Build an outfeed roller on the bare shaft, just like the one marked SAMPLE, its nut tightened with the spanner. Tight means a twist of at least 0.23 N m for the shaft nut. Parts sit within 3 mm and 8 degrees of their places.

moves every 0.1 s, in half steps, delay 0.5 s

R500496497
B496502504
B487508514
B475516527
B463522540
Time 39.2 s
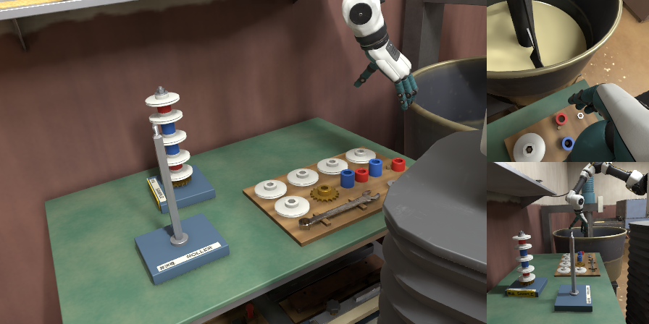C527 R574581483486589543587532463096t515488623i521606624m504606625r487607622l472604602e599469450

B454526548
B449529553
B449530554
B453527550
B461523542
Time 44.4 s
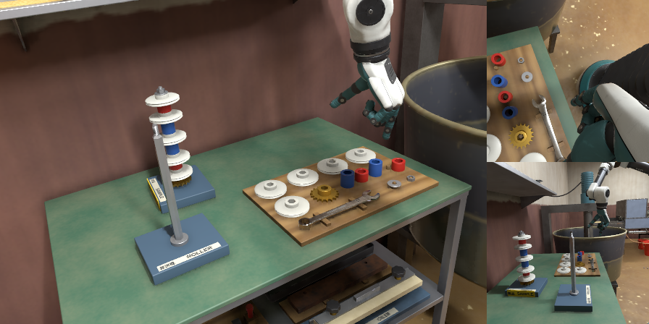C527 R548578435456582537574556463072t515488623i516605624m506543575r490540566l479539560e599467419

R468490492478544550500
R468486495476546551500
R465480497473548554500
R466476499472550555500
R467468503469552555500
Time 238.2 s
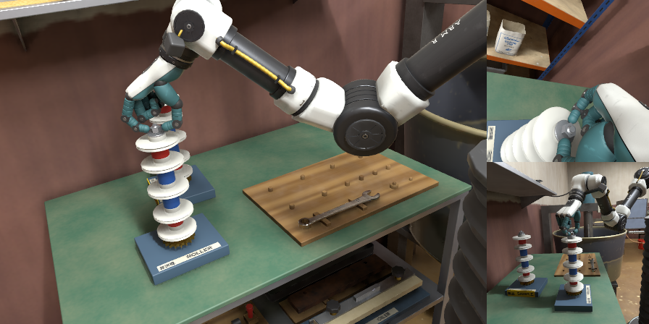C527 R453568418501600501401502489012t518528606i517566608m506544566r490542558l478541553e542561406

R502494496498456501500t500504499i501496499m500501500r500500501l501499501
R503496498500488500500t500502500i500499500m500500501r500500501l500500501
R504496499500502500500t500503499i500497499m500500499
R503494498500524500500t501505498i501496498m500500497r500500497l500501498
R504496499500560500500t500506497i501494497m500500497
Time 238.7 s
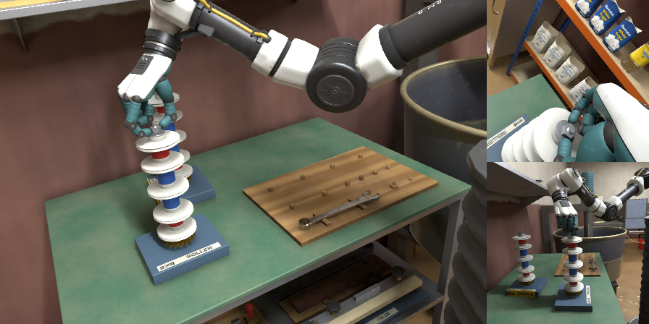C527 R452568418501600500448500415012t517528606i517566608m506543574r490540565l479539558e532544412

R504498499500592500500m500500497
R506498498501612502500t501506498i501495498m500500497r500500497l501501498
R506496498501620502500m500500497l501501498
R506496498500624500500m500500497r500500497l500500498
R505498496500624500500i501494498m500500497r499500497l500500498
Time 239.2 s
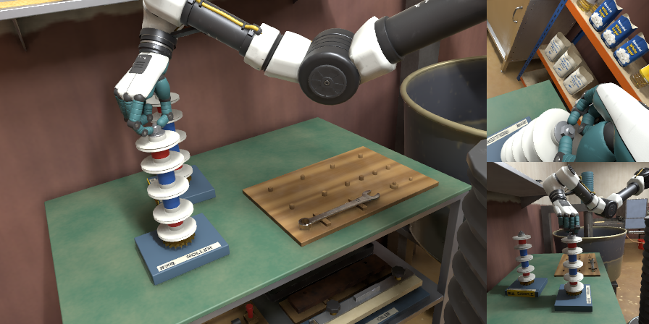C527 R453568418501600500440500420006t518532605i518562607m506544571r491540563l479540557e534547413

R505498496502626499500t501505498i501493497m500500497l500500498
R505498496502626499500m500500497r500501498l500501498
R505498496502626499500
R506498495502624499500m500501498r500501499l500501498
R506498495502626496500
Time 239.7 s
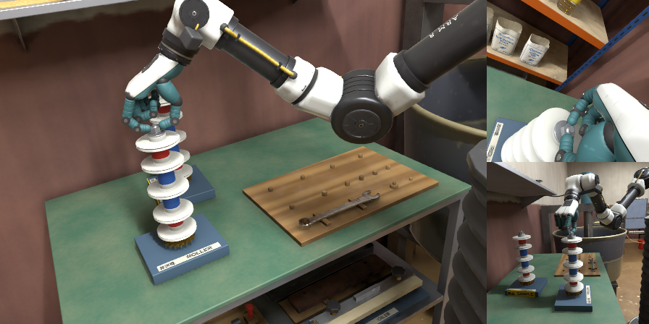C527 R453568418500600499400500504004t518534605i519562607m507544567r490540559l479540554e542562403

R505498494502614496500t500504498i500495498
R504498495503572498500t500501500i500499500m500499501l500500501
R505498496502520499500t500499500i500501500
R504498499500454500500t500496502i500504500
R503498500499406498500t500496500
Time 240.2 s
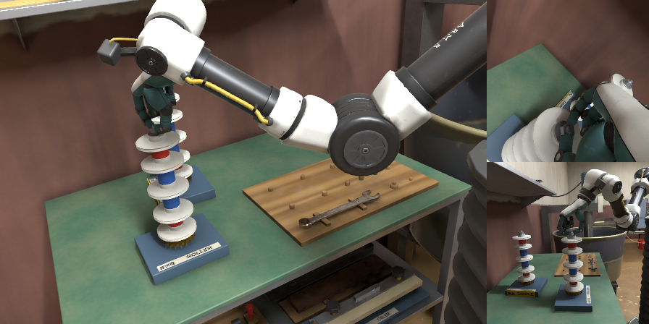C527 R454568418499600499453501588005t518534605i519562607m507544563r490541557l478542552e533560382

R501496502500380500500
R500494500500374500500t500498499m500500504r500499502l500500502
R497494500500374503500t499498500m500500506r500498503
R496494498498374501500m500500506r500499506l501498503
R499496498498374501500m500500505
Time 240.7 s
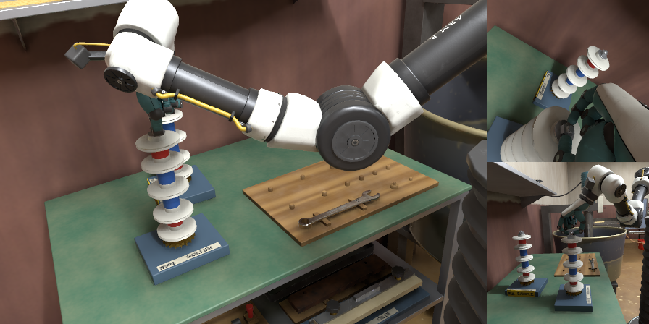C527 R454568418501600499456501590009t518531607i518565607m507543564r490541557l478542552e533559381

R500496497498374501500m500500504l500499502
R500494497498374501500r500500502l500500502
R499492496496376501500r500500502l500500502
R499492496496384501500m500500501r500500502
R499494496496394501500t500501501l501499502
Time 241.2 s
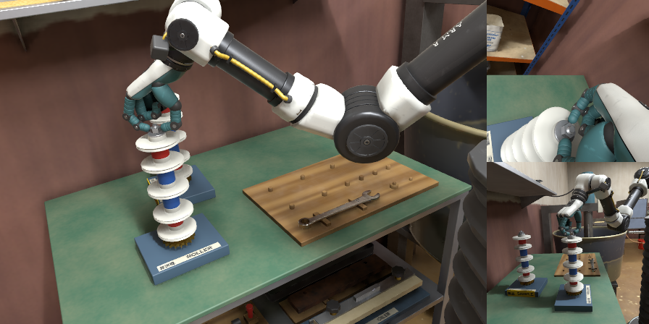C527 R453568418501600501400501507012t518528606i518566607m507543571r490540562l478540555e542562402

R500494497498422501500t500504501i500496501r500500501
R502494496498460501500
R503494498500490500500t500504500i500496501l500500501
R503494498500502500500t500501499i500499499
R503496498500528500500t500503497i500497497m500500497r500500498l500500498
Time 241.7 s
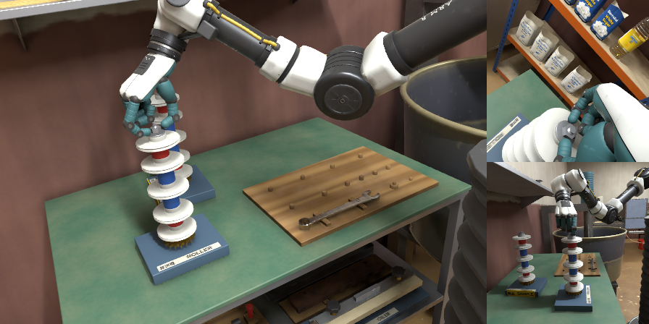C527 R453568418501600500438501421012t517528606i518566607m507543574r490540565l478540558e534547413

R503498498500564500500t501503498i501496497r500500497
R504498499500594500500t501505498i501495498m500500497l501500497
R506496501500612500500t501505499m500500497r500500497l501501497
R506496498501620502500t500505498m500500497r500500497
R506496498501624502500t500505498i501495498m500500497l500500498
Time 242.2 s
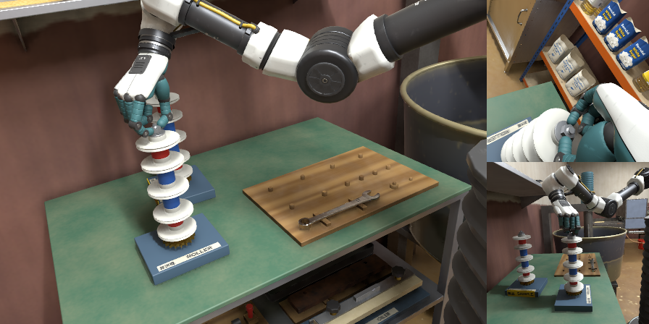C527 R453568418501600500449500414007t518531606i518562608m507543573r490540566l479539559e532544412

R505496496500624500500m500500497r500500497l500500498
R506498498502624499500t501505498i501493497m500500497l500500498
R505498496502626499500m500500497r500501497l500501498
R505498496502626499500m500500497l500501498
R506498495500626497500m500501498
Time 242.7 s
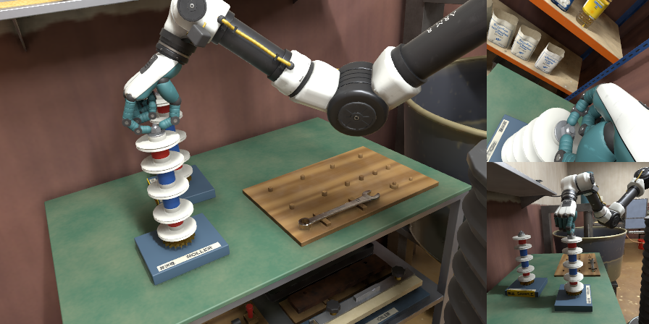C527 R453568418500600500401500487004t517534606i518562607m507543568r490540561l479540555e543561407

R506498495500624497500r500501499
R506496495502610496500
R506496495503570498500m500501499r499501499l500501499
R505496496
R505496496500506500500t499505498r499501499
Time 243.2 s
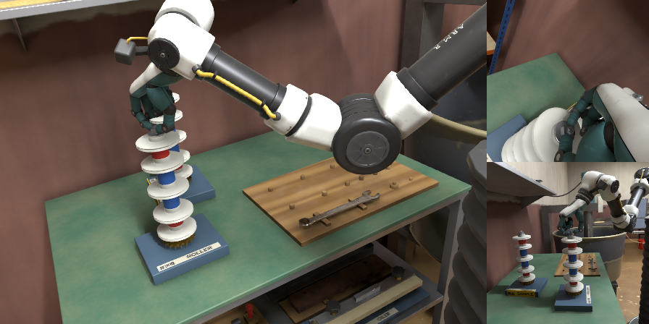C527 R454568418499600499438500578004t518533606i518562607m507544564r490540558l478541552e536562384

Ri501494497r500502499
hold
R503496498500500500500t499504498
hold
hold
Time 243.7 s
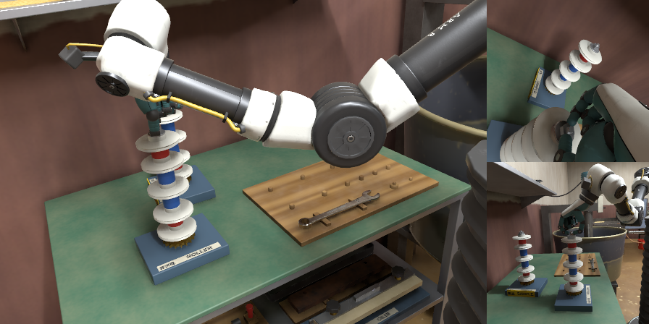C527 R454568418500600500484500599005t519533606i518561607m507545563r490541556l478542551e529555379

hold
hold
R503496498500500500500
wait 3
R503496498499496498500t500503499i501497499
R505496496499486498500t500501500i500499500
R503498498499450498500t500498500i500502500
R502498499500408500500t500496501i499504500
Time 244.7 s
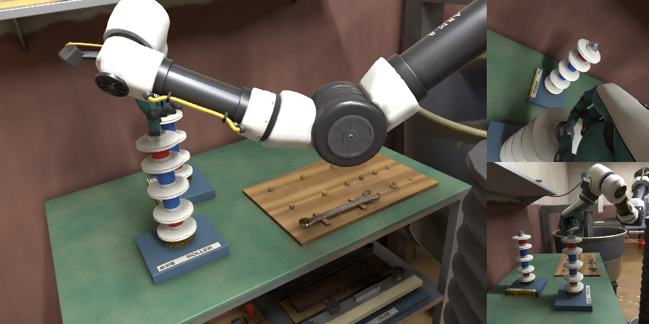C527 R454568418499600500486500599005t518533606i518561607m507545563r490543556l478542551e529554378

R502498499500382500500t500495500
R501496502501374502500i500502500
R498496501498374501500
R497496500498374501500
R498494497498374501500i500501500m500499504r500499502l500499501
R499494496498374501500t499500500m500499506r500498506l501497503
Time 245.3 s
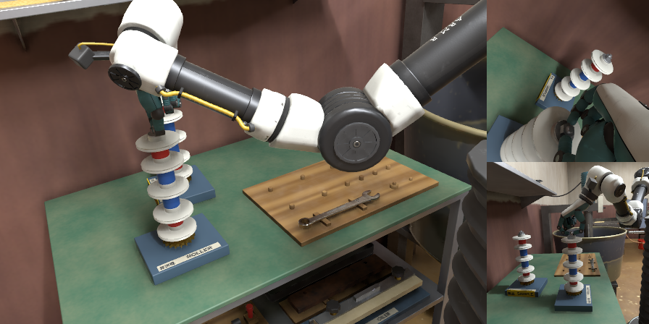C527 R454568418501600500449501586009t518530606i518564608m507545563r490543556l478542551e535561384

R499494496498374501500l501498505
R499494496496376501500m500500506r500499503
R499494496496384501500m500500505r500500502l500500502
R500494497497392500500m500500504r500500502l500500502
R500494497498418501500t500505500i500495500m500500503r500499505l500499504
